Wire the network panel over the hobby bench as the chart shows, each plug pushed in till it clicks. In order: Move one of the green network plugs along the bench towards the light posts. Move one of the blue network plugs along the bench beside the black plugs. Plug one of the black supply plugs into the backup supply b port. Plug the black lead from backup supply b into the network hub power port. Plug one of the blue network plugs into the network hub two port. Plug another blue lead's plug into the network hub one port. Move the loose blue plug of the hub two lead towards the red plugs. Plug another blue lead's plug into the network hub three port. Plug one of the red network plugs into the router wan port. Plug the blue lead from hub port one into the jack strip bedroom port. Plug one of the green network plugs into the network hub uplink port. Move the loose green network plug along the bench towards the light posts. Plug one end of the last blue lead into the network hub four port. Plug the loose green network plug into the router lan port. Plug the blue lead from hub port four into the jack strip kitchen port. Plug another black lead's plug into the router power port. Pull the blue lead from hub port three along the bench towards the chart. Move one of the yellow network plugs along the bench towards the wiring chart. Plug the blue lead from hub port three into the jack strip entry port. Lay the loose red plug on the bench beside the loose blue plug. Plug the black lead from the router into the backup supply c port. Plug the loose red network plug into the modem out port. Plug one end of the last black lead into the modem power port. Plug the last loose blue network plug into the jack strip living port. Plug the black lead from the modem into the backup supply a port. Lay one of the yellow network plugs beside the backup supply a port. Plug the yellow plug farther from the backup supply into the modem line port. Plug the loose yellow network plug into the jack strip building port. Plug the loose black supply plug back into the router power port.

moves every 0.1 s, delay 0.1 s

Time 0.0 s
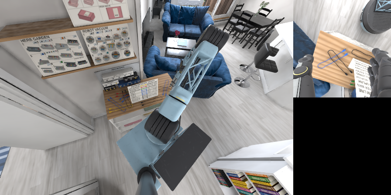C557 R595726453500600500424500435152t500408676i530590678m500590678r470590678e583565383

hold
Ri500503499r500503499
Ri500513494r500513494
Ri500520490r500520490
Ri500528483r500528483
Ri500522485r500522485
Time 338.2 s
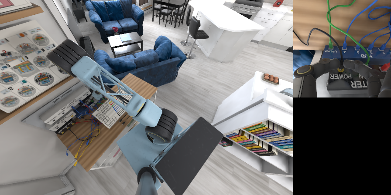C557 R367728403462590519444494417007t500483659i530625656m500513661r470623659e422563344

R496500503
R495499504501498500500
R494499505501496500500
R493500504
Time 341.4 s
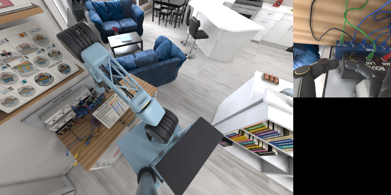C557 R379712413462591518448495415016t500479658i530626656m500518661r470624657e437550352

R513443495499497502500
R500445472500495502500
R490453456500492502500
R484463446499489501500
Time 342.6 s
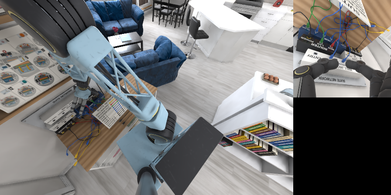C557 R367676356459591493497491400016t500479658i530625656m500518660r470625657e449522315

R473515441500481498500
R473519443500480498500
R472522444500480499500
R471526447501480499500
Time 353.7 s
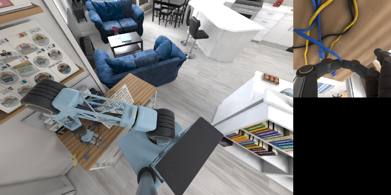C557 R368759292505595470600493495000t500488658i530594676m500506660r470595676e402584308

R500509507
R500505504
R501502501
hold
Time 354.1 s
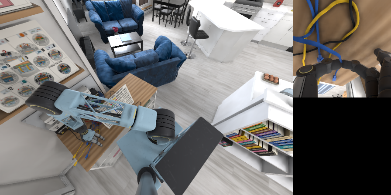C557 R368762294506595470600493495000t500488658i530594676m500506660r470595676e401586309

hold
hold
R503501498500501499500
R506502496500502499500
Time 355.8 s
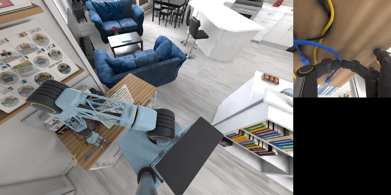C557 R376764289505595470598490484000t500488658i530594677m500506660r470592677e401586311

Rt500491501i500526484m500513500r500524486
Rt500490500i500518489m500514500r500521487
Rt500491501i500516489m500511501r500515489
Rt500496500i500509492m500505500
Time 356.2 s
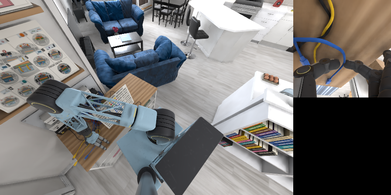C557 R376764289504595470598490484014t500480658i530616664m500518660r470619662e401586311

Ri500507494m500501500
hold
hold
R500499500
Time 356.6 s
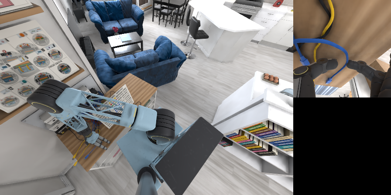C557 R376764289504595470598491484020t500477658i530625657m500521660r470625657e401586311

hold
R500500500
hold
hold
hold
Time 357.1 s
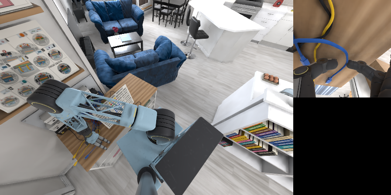C557 R376764289504595470598491484020t500477658i530625657m500521660r470625657e401586311

R500499500
R500496500
R499491500
R496483498499500500500
R491477495
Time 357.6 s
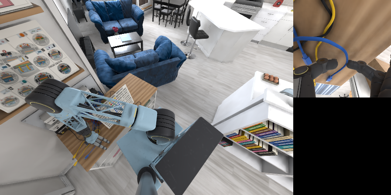C557 R375760289504595469598491484020t500477658i530625657m500521660r470625657e402583310

R485476492499501501500
R480479488499501501500
R475482488499501501500e502491488
R473486487499501502500e501495490
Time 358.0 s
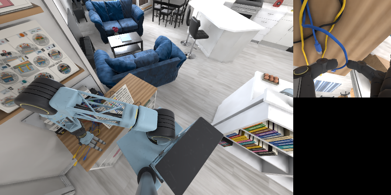C557 R366751284502595468598492483020t500477658i530625657m500521660r470625657e404576305

R471490486499501502500
R470493485498502501500
R470497484
R470499486499501501500
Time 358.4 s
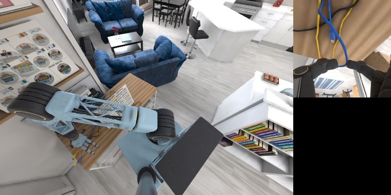C557 R354748278501594466598492481020t500477658i530625657m500520660r470625657e403578297

R471501486499501502500
R471502486499502502500
R473503487
R477504489
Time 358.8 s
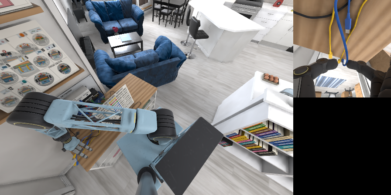C557 R341749272499594465598493479020t500477658i530625657m500520660r470625657e400584291

R484503492
R491502496500501501500
R496500499
hold
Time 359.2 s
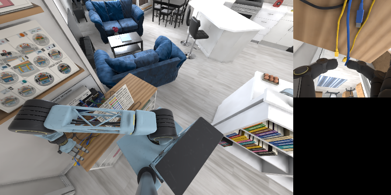C557 R336750270498594465597494478020t500477658i530625657m500520660r470625657e399587288

hold
R500500500
hold
Rt500504500m500497500
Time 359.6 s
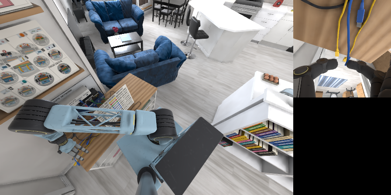C557 R336750270498594465597494478020t500477658i530625657m500520660r470625657e399587288

Rt500506500m500495500
R501500500m500495500
Rt500504500m500495500
Rt500503500m500495500
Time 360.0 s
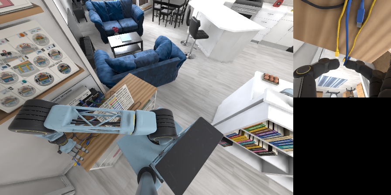C557 R336750270498594465597494478010t500483658i530625657m500516660r470625657e399587288

Rt500503500m500495500
Rt500504500m500495500
Rt500504500m500495500
Rt500504500m500495500
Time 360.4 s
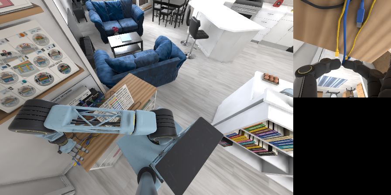C557 R336750270498594465597494478001t500486658i530625657m500510661r470625657e399587288

Rt500505500m500494500
Rt500505499m500494499
Rt500503497m500494496
Rt500510493i500495505m500484490r500497502
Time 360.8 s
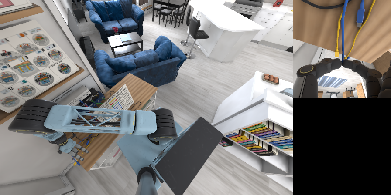C557 R336750270498594465597494478000t500487660i530625657m500509662r470625657e399587288

Rt500516488i500493506m500475482r500493506
Rt500518487i500493506m500473479r500493506
R500499500i500492506m500475481r500492506
Rt500517489i500492506r500492506
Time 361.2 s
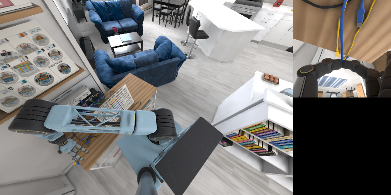C557 R336750269498594465597494478000t500489658i530617663m500506659r470617664e399587288

Ri500492506m500475482r500492506
Ri500492505r500492505
Ri500492505r500492505
Ri500493504
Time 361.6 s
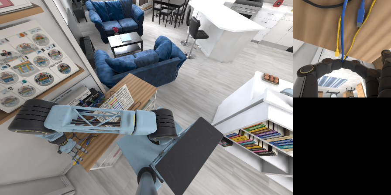C557 R336750269498594465597494478000t500489658i530607670m500506659r470606671e399587288

Ri500492504r500494504
Rr500494503
Ri500494503r500496502
R501498500i500494502
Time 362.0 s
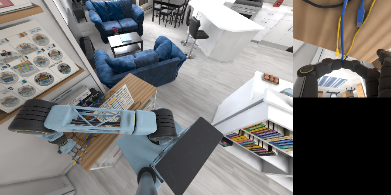C557 R336750269498594465597494478000t500489658i530599674m500506659r470600674e399587288

R501496500r500498501
R502491499i500497501
R503485498e504487500
R505481498501500499500r500498500e506483498
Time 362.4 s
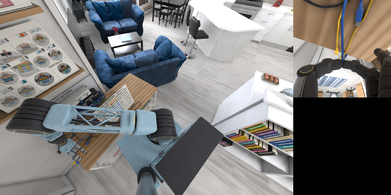C557 R337746269497594465597495478000t500489658i530594676m500506659r470598675e401583288

R508478498501499499500e507480495
R510478499r500498501e508479494
R511478501501499499500r500498501e509478496
R512480502501499499500
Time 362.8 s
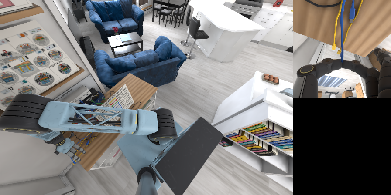C557 R341737269499594467598494479000t500489658i530594676m500506659r470596676e404574287

R512481503501498500500
R512484503501498500500
R509489503501499499500
R505494502
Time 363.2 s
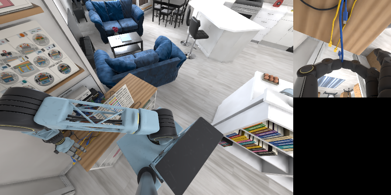C557 R345730270499595468598494481000t500489658i530594676m500506659r470595676e407567286

hold
hold
hold
hold
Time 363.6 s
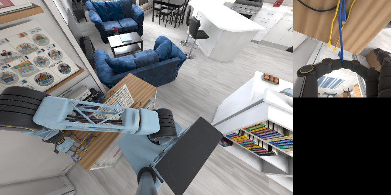C557 R346730270500595468598494481000t500489658i530594676m500506659r470595676e408567286

R503499502
R507498504500499500500
R514498508
R520498511500499499500
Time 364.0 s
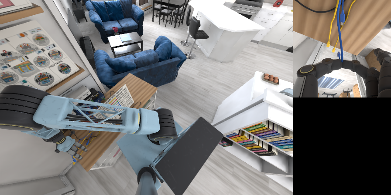C557 R349729272500595468598494482000t500489658i530594676m500506659r470595676e409565288

R526501515
R531506517500499499500
R531515518500498499500
R528522516500498499500
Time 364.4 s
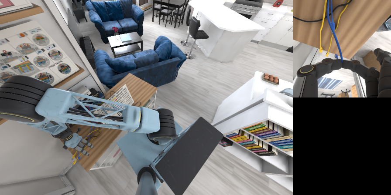C557 R361732279502595468598493484000t500489658i530594676m500506659r470595676e409563294

R524529515
R521532514501499499500e491521521
R518534513501498499500
R516535513
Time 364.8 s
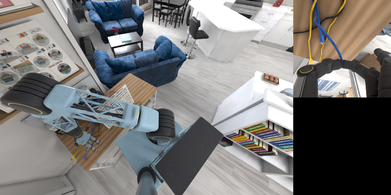C557 R371746285504595469599491486000t500489658i530594676m500506659r470595676e406571303

R515533511500499499500
R514529510501499499500
R512523508501499500500
R510518506
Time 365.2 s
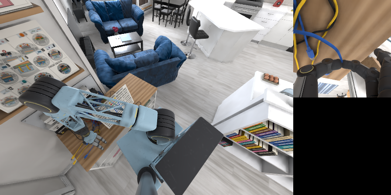C557 R377759289505595470599491488000t500489658i530594676m500506659r470595676e403581310

R507512505
R504508504
hold
R501500500
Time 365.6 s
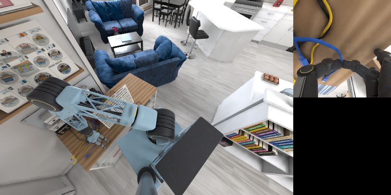C557 R378763291505595470599491488000t500489658i530594676m500506659r470595676e402584313

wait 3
Rt500514491i500503499m500478485r500502499
R500500500t500499497i500512494m500496495r500513493
Rt500482502i500518490m500520502r500521487
Rt500475504i500522486m500526504r500525484
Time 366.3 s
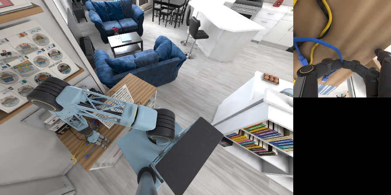C557 R379763290505595470599491488000t500487657i530601673m500507659r470602673e402584313

Rt500472504i500519487m500532504r500519487
Rt500483502i500513490m500518502
Rt500493500m500508500r500503497
Rm500501500
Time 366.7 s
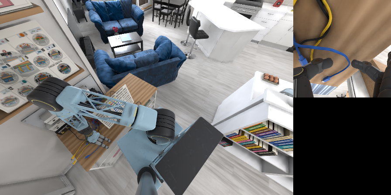C557 R379763290505595470599491488053t500461661i530623659m500537663r470623658e402584313

Rm500499500r500503498
Rr500504496
Rr500503497
Rr500501499
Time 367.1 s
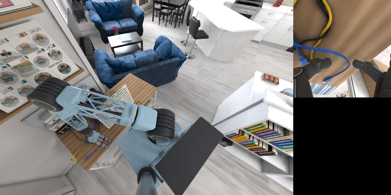C557 R379763290505595470599491488052t500461661i530624657m500537663r470624657e402584313

hold
hold
hold
hold
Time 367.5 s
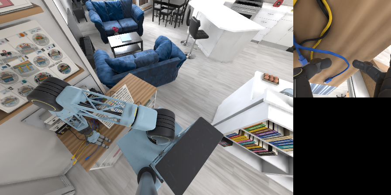C557 R379763290505595470599491488052t500461661i530624657m500537663r470625657e402584313

hold
hold
hold
hold
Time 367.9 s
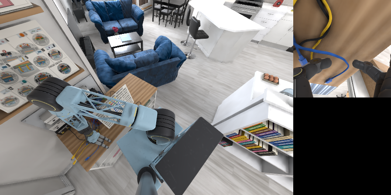C557 R379763290505595470599491488052t500461661i530624657m500537663r470625657e402584313

hold
hold
hold
hold
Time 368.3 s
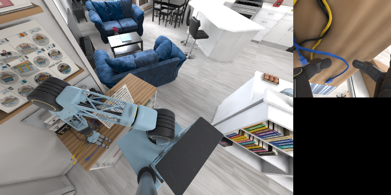C557 R379763290505595470599491488052t500461661i530624657m500537663r470625657e402584313

R499495499t500501498m500499498
R497489498t500505497m500495497
R493481495500501500500t500508497m500492497
R487475492500502499500t500510499m500490499
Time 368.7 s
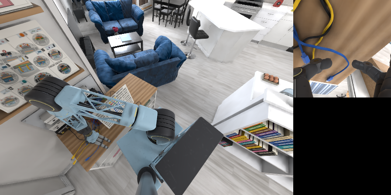C557 R377758289505595470599491487044t500465658i530624657m500532660r470625657e403580310

R475473486501503499500t500509500m500489500e503483471
R463476480501505500500t500506500m500495500e502487463
R455483477501506500500t500505500m500495500e498499459
R452491476502506500500t500503500m500496500e496508460
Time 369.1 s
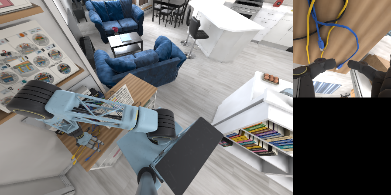C557 R362748282504595470597490480027t500474658i530624657m500524660r470625657e403575295

R451499476502506500500e494516464
R451504476501506500500t500503500e493523468
R454508477500506500500t500501499i500499501m500497499r500499501e492528474
R459511479500505501500t500504497i500495505m500491496r500494505e493528479
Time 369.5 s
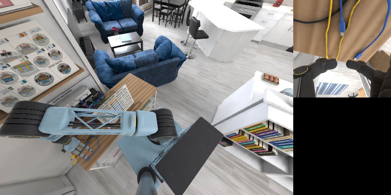C557 R341749271503596472595489471020t500476658i530624657m500520660r470625657e401585281

R468512483501504501500t500502500i500501500m500501500r500501500e494526485
R476512487500503501500m500503501e495523490
R484509492500502501500t500500501e497516493
R491505496
